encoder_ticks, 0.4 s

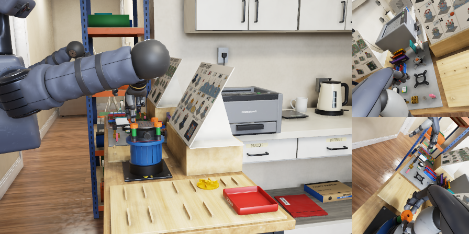R joints 109 41 -103 115 104 -44 -2, 451 -28 194, 1 4 -100, 29 96 4, 18, tips 15 29 124, 24 62 125, 6 62 124, -10 42 56, -22 42 51. L joints 66 71 -42 126 70 -91 47, 472 305 240, 0 0 -100, -100 0 0, 96, tips 15 12 123, 21 -106 124, 4 -106 125, -13 -107 122, -28 -104 102. Torso joints 635. Base. Camera -62 -1149 446, 52 83 -20, 85 -53 -1
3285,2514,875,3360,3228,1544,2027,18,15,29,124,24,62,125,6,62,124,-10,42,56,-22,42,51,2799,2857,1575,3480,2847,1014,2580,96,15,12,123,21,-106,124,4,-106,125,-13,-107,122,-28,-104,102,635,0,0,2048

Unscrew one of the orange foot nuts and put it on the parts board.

3121,2432,1055,3153,3475,1248,1424,3,16,41,121,23,56,123,6,59,124,-11,43,55,-21,41,52,2798,2859,1575,3482,2847,1016,2581,96,15,12,123,21,-106,124,4,-106,125,-13,-107,122,-28,-104,102,636,0,0,2048
